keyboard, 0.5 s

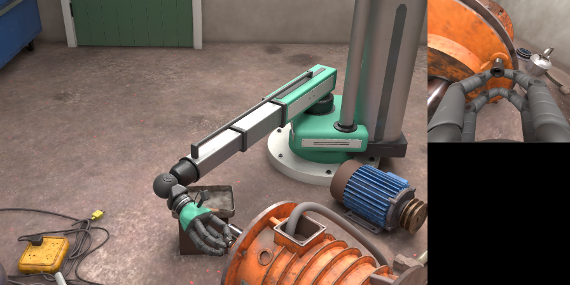R 15 922 1007, 65 32 -69, -62 -31 -72, 13, tips 18 -16 146, 18 13 146, -18 4 143, -18 -6 143. Camera 1184, 0 51 86, 100 1 0

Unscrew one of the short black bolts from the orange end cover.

> a6 r13 s11 k39 q16 j37 x13 index 0 1 2
